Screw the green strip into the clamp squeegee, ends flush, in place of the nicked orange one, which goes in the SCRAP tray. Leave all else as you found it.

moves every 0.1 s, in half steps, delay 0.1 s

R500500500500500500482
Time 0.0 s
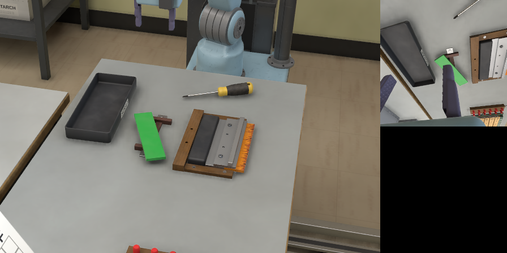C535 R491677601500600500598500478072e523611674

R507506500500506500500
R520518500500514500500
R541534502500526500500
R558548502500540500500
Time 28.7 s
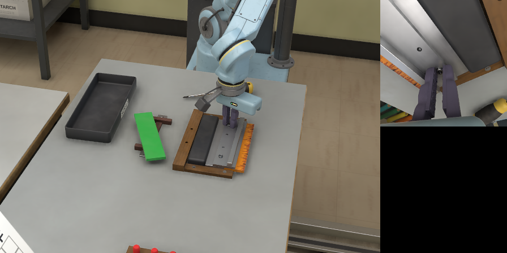C535 R528724567500600500416500554009e558632630

R501500494500386500500
R501500494500386500500
R501500494500386500500
R502500496500384500500
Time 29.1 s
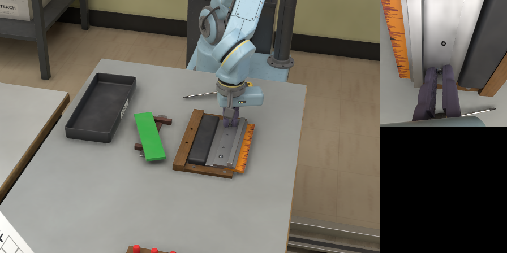C535 R528725566499600500406499466009e547628631

R503500498500386500500
R503500498500388500500
R503500498500384500500
R504500499501386502500
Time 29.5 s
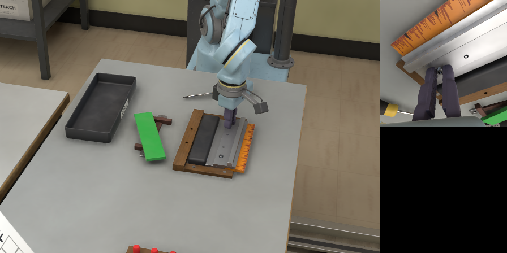C535 R528725565500600499466499406009e539626632

R504500499501388502500
R504500502502388499500
R504500502502386499500
R502500503500388500500
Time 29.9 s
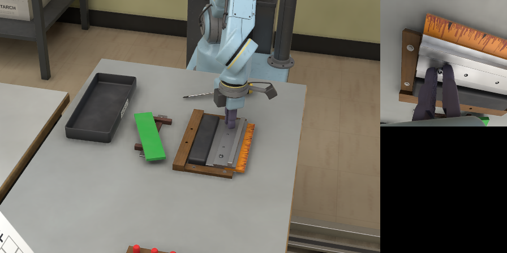C535 R529725565500600500540500408009e534626632

R502500503500384500500
R502500503500386500500
R501500504500384500500
R501500504500388500500
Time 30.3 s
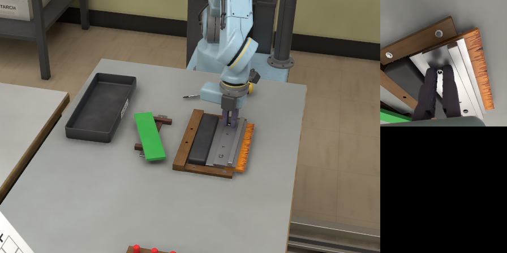C535 R530725566500600500596500470009e528625633

R498500504500390500500
R498500504500390500500
R498500504499392498500
R498500504499390498500
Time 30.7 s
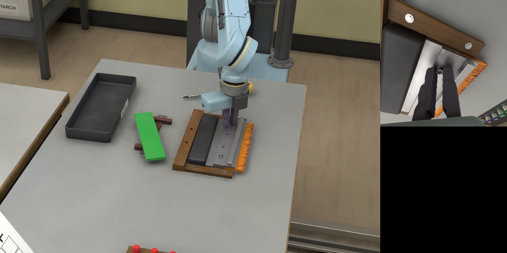C535 R530725567500600500586500551009e522626633

R497500502500392500500
R496500501500390500500
R494500499500390500500
R494500499500392500500
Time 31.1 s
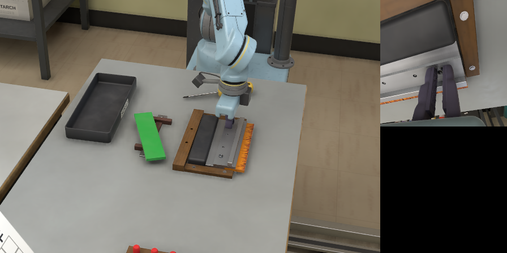C535 R529724567501600501520499598009e515626633

R494500499499392498500
R496500498499392498500
R496500498500392500500
R498500497500394500505
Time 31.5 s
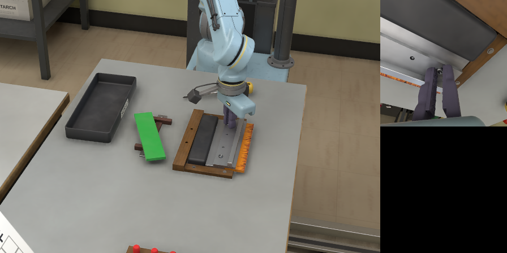C535 R528724567501600500441500581009e508628633

R498500497500428500500
R499500498500472500500
hold
hold
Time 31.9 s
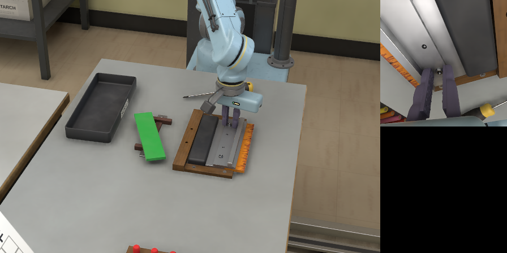C535 R528724567500600500408500540014e504630632

R498500501
R497500502
hold
hold
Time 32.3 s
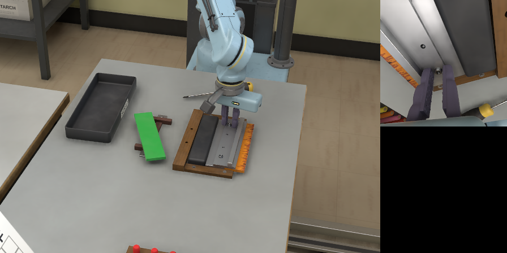C535 R527724567501600500408500540014e503629632

R501500502500546500500
R502502503500592500500
R508500504500606500500
R507500502500610500500
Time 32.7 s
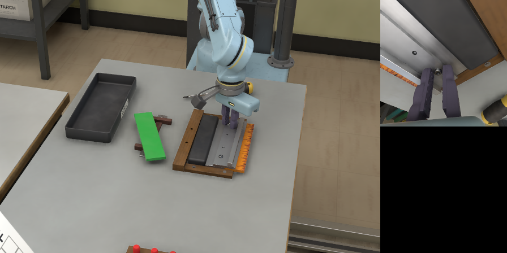C535 R528725567501600501434500575014e506628633

R507500502500610500500
R506500501498608501500
R507500500498608501500
R506500498500608500500
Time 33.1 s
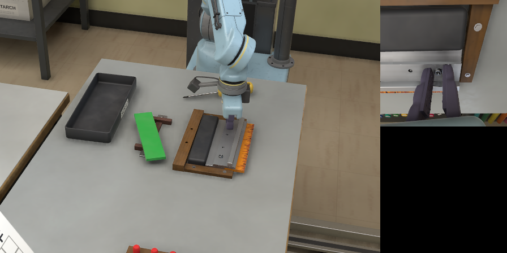C535 R529725568501600500522500598014e516626633

R505500496500608500500
R505500496500610500500
R505500496500608500500
R504500495500608500500
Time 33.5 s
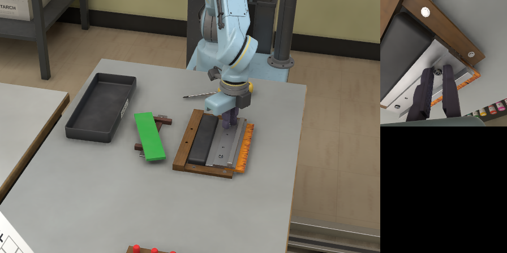C535 R530725567501600500580500559014e520625633

R502500493500610500500
R501500492500610500500
R500500493500614500500
R498500494502614499500
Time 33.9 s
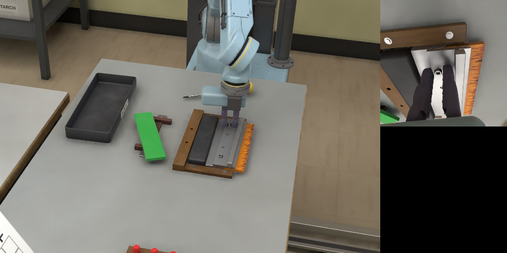C535 R531725566500600499598500480014e527625633

R496500495502616499500
R494500495500616500500
R495500496500614500500
R493500498500612500500
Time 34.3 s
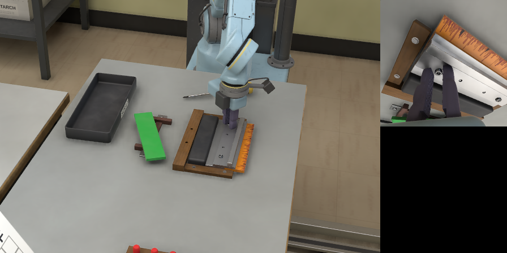C535 R530724565500600499548500412014e533626632

R493502498500616500500
R494500502500614500500
R494500502500612500500
R494500505500614500500
